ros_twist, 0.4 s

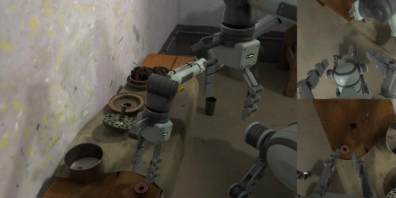R 688 -161 61, 27 7 -96, 22 -98 -1, 44. L 515 -72 268, 0 0 -100, 0 -100 0, 116. Camera 916 304 614, -40 -75 -53, -88 48 -2

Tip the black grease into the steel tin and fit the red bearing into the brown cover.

right_twist: {linear: {x: -0.129, y: -0.154, z: 0.076}, angular: {x: -0.26, y: -0.07, z: 0.08}}
right_gripper: {position: 0.017}
left_twist: {linear: {x: 0.000, y: 0.000, z: 0.000}, angular: {x: 0.00, y: 0.00, z: 0.00}}
left_gripper: {position: 0.116}
